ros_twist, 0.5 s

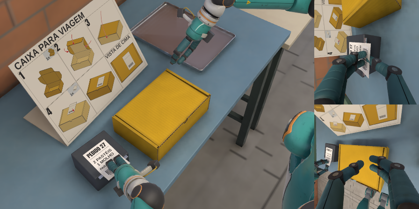R 581 -115 177, 30 46 -83, 11 -88 -45, 12, tips 0 -15 146, 12 14 147, -12 14 147. L 520 245 83, 69 -32 -65, -65 12 -75, 0, tips 0 8 144, 12 -8 147, -12 -11 147. Base. Camera 130 600 1013, 37 -50 -78, -80 -59 0

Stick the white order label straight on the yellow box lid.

right_twist: {linear: {x: 0.000, y: 0.000, z: 0.000}, angular: {x: 0.00, y: 0.00, z: 0.00}}
right_gripper: {position: 0.012}
right_thumb: {thumb_x: 0.000, thumb_y: 0.000, thumb_z: 0.000}
right_index: {index_x: 0.000, index_y: 0.000, index_z: 0.000}
right_middle: {middle_x: 0.000, middle_y: 0.000, middle_z: 0.000}
left_twist: {linear: {x: 0.000, y: 0.000, z: 0.000}, angular: {x: 0.00, y: 0.00, z: 0.00}}
left_gripper: {position: 0.000}
left_thumb: {thumb_x: 0.000, thumb_y: 0.000, thumb_z: -0.001}
left_index: {index_x: 0.000, index_y: 0.004, index_z: -0.003}
left_middle: {middle_x: 0.000, middle_y: 0.003, middle_z: -0.002}
cmd_vel: {linear: {x: 0.000, y: 0.000}, angular: {z: 0.000}}
